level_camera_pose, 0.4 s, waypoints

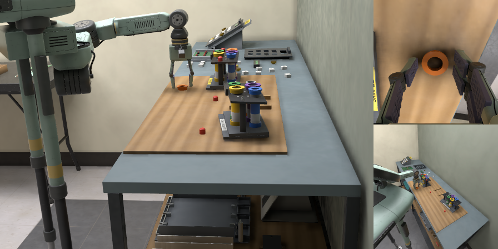R -40 464 1953, 0 100 0, -100 0 -8, 56. Base. Camera 502, -1 31 95, 100 5 0
R490616738500600500400500492056 B500500500

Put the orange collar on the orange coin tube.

R490616738500600500400500492004
